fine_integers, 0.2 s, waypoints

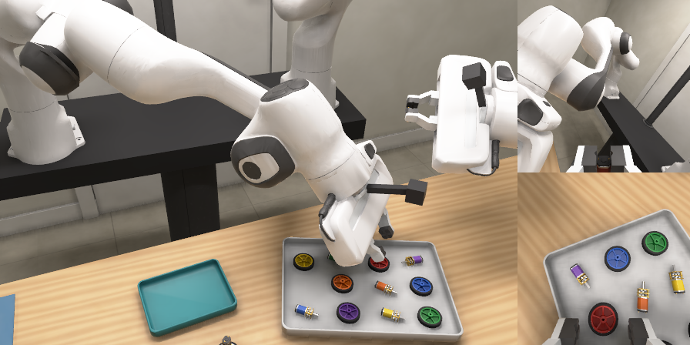R 748 205 58, 41 46 -79, 74 -67 0, 40. L 630 299 212, -50 -87 -1, -77 44 45, 11. Camera 1208 -126 596, -77 22 -60, 28 96 0
74751,20513,5757,-25087,-11149,-8646,4000,63034,29850,21182,10973,-11605,4512,1053

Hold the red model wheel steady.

74753,20509,5658,-25088,-11147,-8641,4000,63041,29880,21178,10979,-11607,4521,0
